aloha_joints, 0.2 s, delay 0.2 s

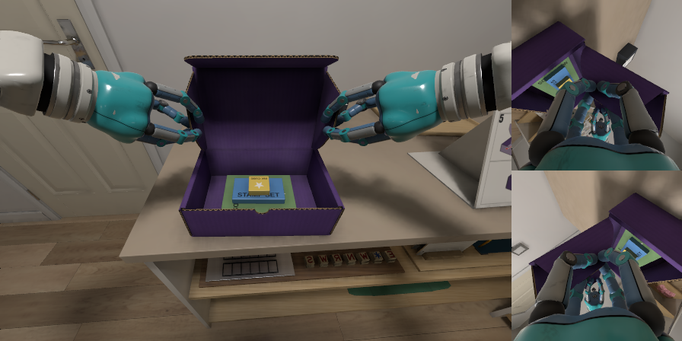R joints 14 33 -25 128 -142 64 76, 435 -129 162, 58 58 -58, -80 55 -24, 6, tips 0 -8 120, 12 0 123, 0 12 124, -15 0 126. L joints 31 49 -48 129 -150 53 104, 432 108 161, 58 -56 -59, 79 55 25, 10, tips 0 10 123, 10 0 123, 0 -13 125, -18 0 126. Torso joints 504. Base. Head 0 41. Camera 159 0 306, 75 0 -66, 0 -100 0
[0.533, 0.853, -0.841, 2.246, -2.620, 0.929, 1.820, 0.08, 0.000, 0.010, 0.123, 0.010, 0.000, 0.123, 0.000, -0.013, 0.125, -0.018, 0.000, 0.126, 0.241, 0.575, -0.434, 2.226, -2.473, 1.109, 1.322, 0.05, 0.000, -0.008, 0.120, 0.012, 0.000, 0.123, 0.000, 0.012, 0.124, -0.015, 0.000, 0.126, 0.504, 0.000, 0.000, 0.000, 0.000, 0.722]

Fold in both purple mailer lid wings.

[0.713, 1.033, -1.067, 2.121, -2.235, 0.497, 1.375, 0.22, 0.000, 0.023, 0.122, 0.022, 0.000, 0.123, 0.000, -0.024, 0.123, -0.023, 0.000, 0.123, 0.311, 0.732, -0.490, 2.082, -2.021, 0.901, 0.845, 0.21, 0.000, -0.023, 0.121, 0.023, 0.000, 0.123, 0.000, 0.025, 0.122, -0.024, 0.000, 0.123, 0.505, 0.000, 0.000, 0.000, 0.001, 0.722]
